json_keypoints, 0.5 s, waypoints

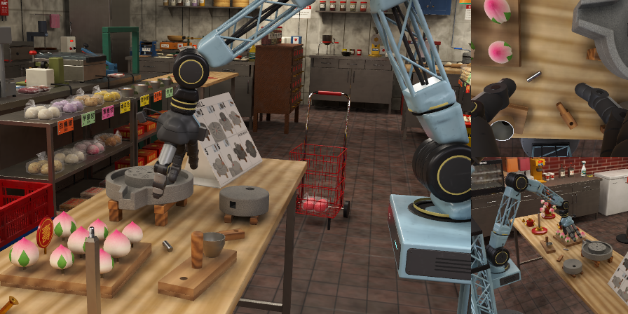R 711 81 161, 22 -6 -97, -2 -100 5, 87, tips 0 -62 176, 30 125 157, 0 48 177, -30 125 157. Camera 313 1403 539, 17 -96 -22, -98 -18 3
{"arm": {"points": [684.3, 87.6, 278.2, 711.6, 134.2, 158.4, 709.7, 27.4, 164.2], "thumb": [0.0, -61.9, 176.2], "index": [30.3, 124.9, 156.8], "middle": [0.0, 48.4, 177.1], "ring": [-30.3, 124.7, 157.1]}}

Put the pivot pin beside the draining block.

{"arm": {"points": [708.4, 100.1, 237.4, 725.0, 122.7, 115.6, 690.6, 61.9, 119.7], "thumb": [0.0, -44.8, 169.8], "index": [30.3, 124.1, 157.1], "middle": [0.0, 26.3, 160.0], "ring": [-30.3, 124.2, 157.0]}}
